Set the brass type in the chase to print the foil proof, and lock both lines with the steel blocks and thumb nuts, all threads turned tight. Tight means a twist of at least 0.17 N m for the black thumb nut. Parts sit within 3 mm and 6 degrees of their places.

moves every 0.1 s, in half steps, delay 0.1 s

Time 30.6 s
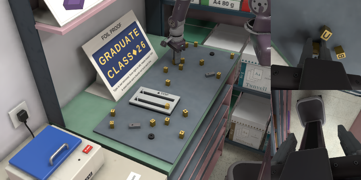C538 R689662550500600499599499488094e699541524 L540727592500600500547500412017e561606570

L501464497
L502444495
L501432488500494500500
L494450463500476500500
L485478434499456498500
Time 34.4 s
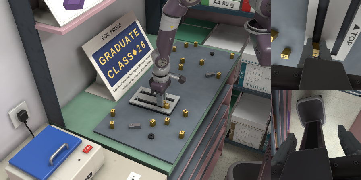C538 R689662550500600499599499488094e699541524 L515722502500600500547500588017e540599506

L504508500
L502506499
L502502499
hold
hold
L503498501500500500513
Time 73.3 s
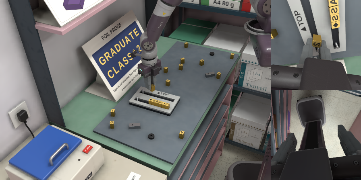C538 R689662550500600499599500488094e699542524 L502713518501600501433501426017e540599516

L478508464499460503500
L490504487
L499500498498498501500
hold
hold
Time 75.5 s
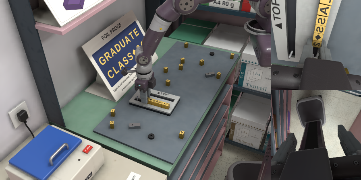C538 R689662550500600499599500488094e699542524 L498724511500600500453500412017e538609513

L502498499500500500513
hold
hold
L501498502
hold
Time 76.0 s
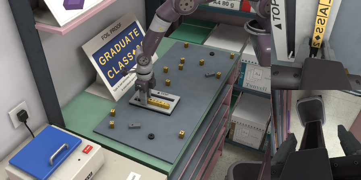C538 R689662550500600499599499488094e699542524 L498724511500600500453500412030e538609513

hold
hold
L502484499
L504468500500502500500
L517464508500514500500
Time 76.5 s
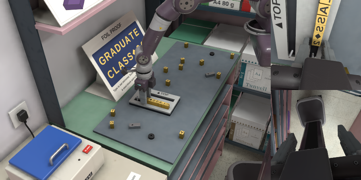C538 R689662550500600499599499488094e699542524 L498722511500600500453500412030e538608513

L535468517500532500500
L560478529500560500500
L583492540500586500500
L595498546500598500500
L598500549499602498500
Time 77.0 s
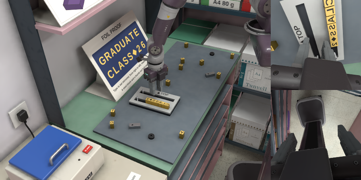C538 R689662550501600499599499488094e699542524 L513716518499600500415499447030e542597517

L601500550499604498500
L601500550501604497500
Re498500501 L600498548501602497500e536486543
Re496500502 L600498548499602498500e550492545
Re497500504 L600500548500602500500e559496545
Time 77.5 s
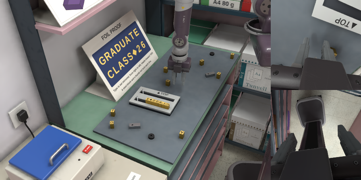C538 R689662550501600499599499488094e699541524 L542716533500600500413500549030e554590530

Re497500504 L601500550500604500500e571498544
L603500549499602498500
L602500547499602498500
L604502546502604499500
L598502544502600499500
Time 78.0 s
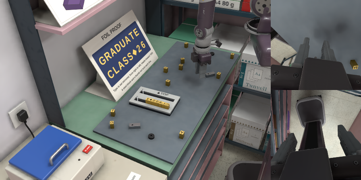C538 R690662550501600499599499488094e699541524 L566716545499600499483501598030e574590538

L581504537501582497500
L564506527501562497500
L555508523501554497500e520504542
L555512509498546496500e511506546
Re502502499 L541512503499534498500e501508548
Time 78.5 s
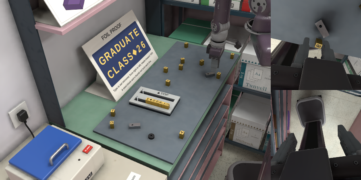C538 R690662550500600499599499488094e699541525 L586717554500600500551500586030e590591548

L520506506500520500500e496504539
L508502503500508500500e498502514
Le499500503
hold
L502498499
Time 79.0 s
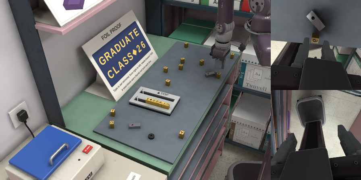C538 R690662550500600499599500488094e699541525 L588718555500600500559500581030e590591553

L502504499
L501516497500498500500e487518515
L500526496e481528525
L499532498e480532527
L500526500
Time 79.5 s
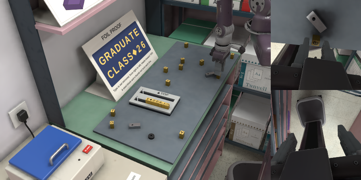C538 R690662550500600499599500488094e699541524 L588724555500600499558500582030e587597557

L502516499
L502508499
hold
hold
L501498497500498500470
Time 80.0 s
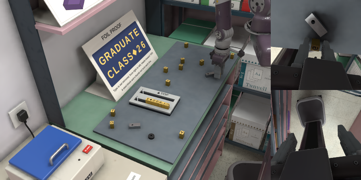C538 R690662550500600499599500488094e699541524 L588726555500600500558500582030e586599558

hold
hold
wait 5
L501500497
hold
hold
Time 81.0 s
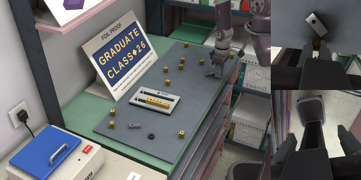C538 R690662550500600499599500488094e699541524 L588726554500600500557500582017e586599558

L501484497
L501466497
L497446499
L491434495
L465452481
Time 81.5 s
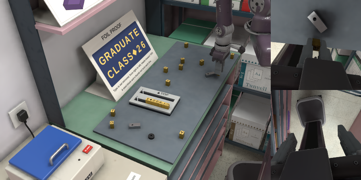C538 R689662550500600499599499488094e699541524 L587718554500600500557500582017e587588555

L435478469500498500500
L406494456500496500500
L390498450498496501500e411500447
Re500500500 L385498448499494503500e403500453
Re504502494 L383498449499494503500e404502452
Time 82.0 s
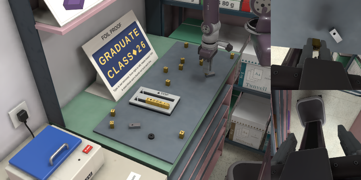C538 R689662550500600499599500488094e699541525 L565713544501600500555499583017e565586541

L384500446e422504446
L384498446499496503500e444510442
L382496447499494503500
L382494447501494502500
L383496445498494501500
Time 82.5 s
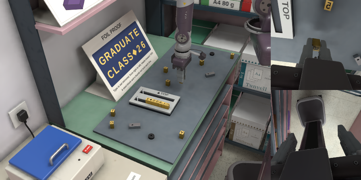C538 R689662550500600499599500488094e699541525 L537713532501600500552500586017e551587529

L383498445498496501500
L381498444499496503500
L386500445499494503500
L404504455
L427508466499498503500
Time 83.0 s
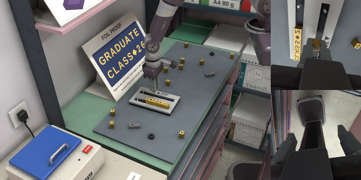C538 R689662550500600499599500488094e699541525 L505713517501600500548499588017e541596517

L459506479499498503500
L485504492
L497500499
hold
hold
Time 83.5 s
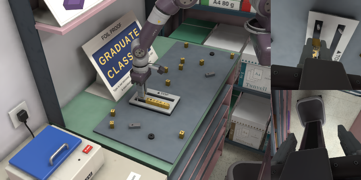C538 R689662550500600499599500488094e699541525 L495715513500600500547500588017e538603514

hold
hold
hold
L503498501
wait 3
L501510502
L501524502
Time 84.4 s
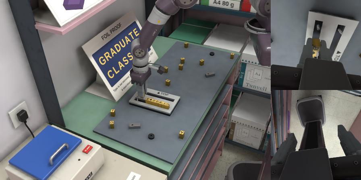C538 R689662550500600499599499488094e699541525 L495716513500600500547500588017e538603514

L503526501
L504520500
L504516500
L504512500
L504508500
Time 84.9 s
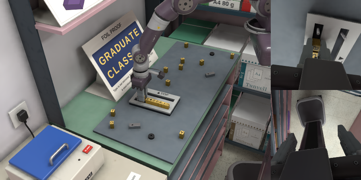C538 R689662550500600499599500488094e699541525 L495722513500600500547500588017e538609514

L504506500
hold
hold
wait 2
L503500501500500500510
L503500501500500500509
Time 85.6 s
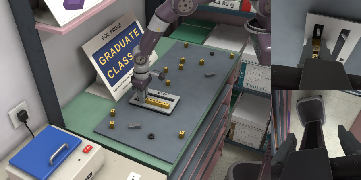C538 R689662550500600499599499488094e699541525 L495724513500600500547500588019e537610514

hold
hold
L498496501
L493496503
L492496506
L492498506
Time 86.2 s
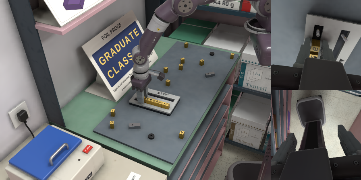C538 R689662550500600499599500488094e699541525 L494724513500600500547500589026e537611514

L495498504
hold
hold
L502498499500500500474
hold
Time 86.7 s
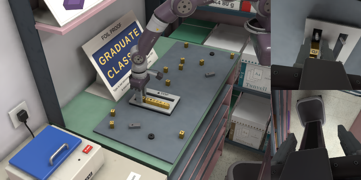C538 R689662550500600499599500488094e699541525 L493724514500600500547500589022e537612515

hold
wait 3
L506496499
L512496497
L514496493
L514498493
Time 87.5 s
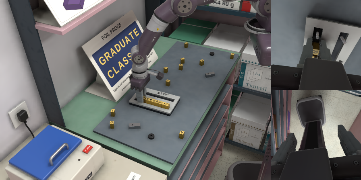C538 R689662550500600499599499488094e699541525 L494724513500600500547500588017e537611514

L514498496
L510498498
hold
hold
hold
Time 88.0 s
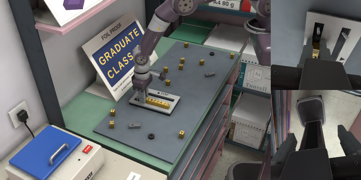C538 R689662550500600499599499488094e699541525 L496723513500600500547500588017e538610514

L506498499500500500513
hold
hold
L500496500
hold
hold
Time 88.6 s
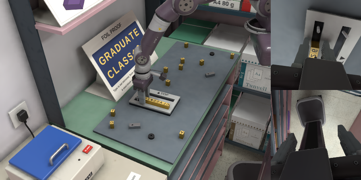C538 R690662550500600499599500488094e699541525 L497723512500600500547500588030e538610514

hold
hold
L502484499
L505470497
L519464493500498500500
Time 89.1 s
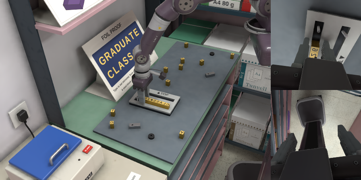C538 R689662550500600499599499488094e699541525 L496721512500600500547500588030e538609514

L540468486500494500500
L569478474500488500500
L596484464500484500500
L607478459499484498500
L612468456499484498500
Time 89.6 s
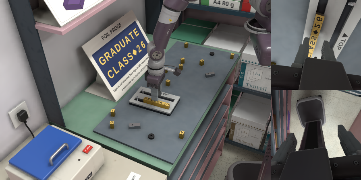C538 R689662550501600499599499488094e699541525 L516714504499600500537500593030e545593508

L608464458499484498500
L597464463501484497500
L569474474501488497500
L540486486499494498500
L519494493
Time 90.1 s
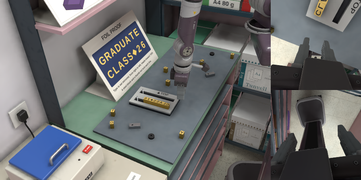C538 R690662550500600499599499488094e699541525 L537707496499600500525500597030e554581500

hold
hold
hold
B499501499
B493506492
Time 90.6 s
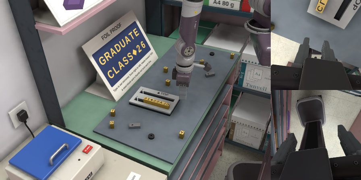C538 R689662550500600499599500487094e699541525 L537706496500600500525500597030e554581500

B483515479
B472525464
B464533454
B460537450
B460537449
